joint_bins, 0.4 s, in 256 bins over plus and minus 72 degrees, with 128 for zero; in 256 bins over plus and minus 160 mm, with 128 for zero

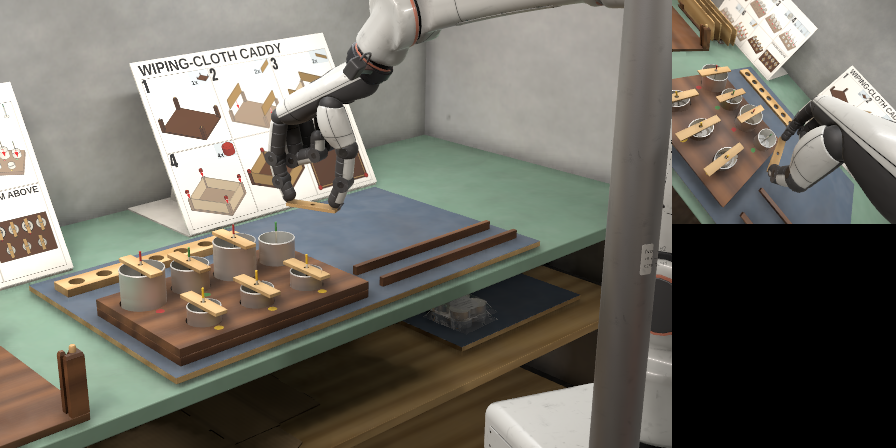R joints -33 -9 114 -4 46 -25, 471 317 940, -1 0 -100, 75 66 -1, 34, tips 21 28 176, 21 105 178, 9 63 91, -14 60 81, -31 59 74. Torso joints 322. Base. Camera -908 773 1413, 89 -32 -34, -34 -94 -1

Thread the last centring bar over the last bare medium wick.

117 132 122 92 133 183 36 128 128 128 128 128 128 128 128 128 128 128 128 128 128 128 128 128 128 128
